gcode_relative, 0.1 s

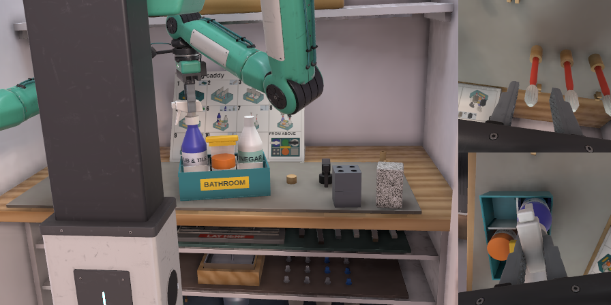R 469 4 1025, 0 -1 -100, 93 37 0, 21. L 504 232 944, 43 -3 -90, 6 100 -1, 40. Base. Camera -858 -316 1287, 95 16 -28, 15 -99 -5

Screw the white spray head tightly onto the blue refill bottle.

T1 G91 G1 X0.0 Y0.0 Z0.0 A-0.1 B-0.1 C11.9 S0.3
